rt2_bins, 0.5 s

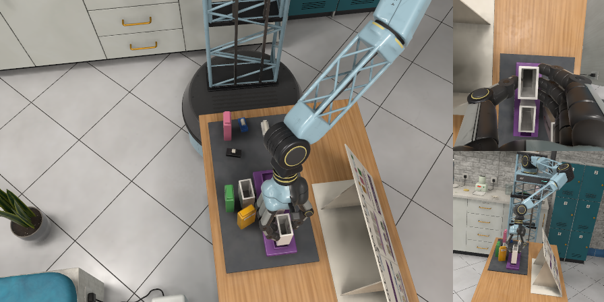R 834 -6 136, 38 2 -92, 3 -100 -1, 29, tips 0 -28 175, 30 25 177, 0 25 178, -30 25 178. Camera 1148 -178 1229, -45 3 -89, 9 100 -1

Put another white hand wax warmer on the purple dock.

0 128 127 122 126 128 126 231 128 129 127 128 127 128 128 126 127 128 126 127
